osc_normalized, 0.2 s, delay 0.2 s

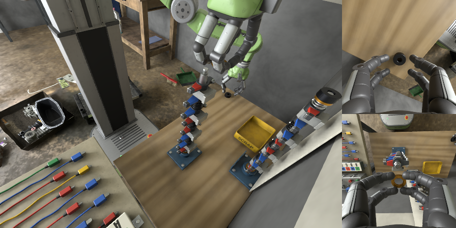R 575 13 1122, 0 0 -100, 1 100 0, 13, tips 18 -15 130, 18 14 130, -18 9 130, -18 -10 130. L 464 443 760, -1 -1 -100, -87 -49 1, 43, tips 19 30 147, 18 -29 147, -18 -29 147, -18 29 147. Base. Camera 708 -250 1285, -46 48 -75, 68 74 5

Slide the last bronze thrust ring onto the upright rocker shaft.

[0.000, 0.000, 0.000, 0.000, 0.000, 0.000, 1.00, 0.000, 0.000, 0.000, 0.000, 0.000, 0.000, 0.000, 0.000, 0.000, 0.000, 0.000, 0.000, 0.000, 0.000, 0.000, 0.000, 0.000, 0.000, 0.31, 0.000, 0.000, 0.000, 0.000, 0.000, 0.000, 0.000, 0.000, 0.000, 0.000, 0.000, 0.000, 0.000, 0.000, 0.000]
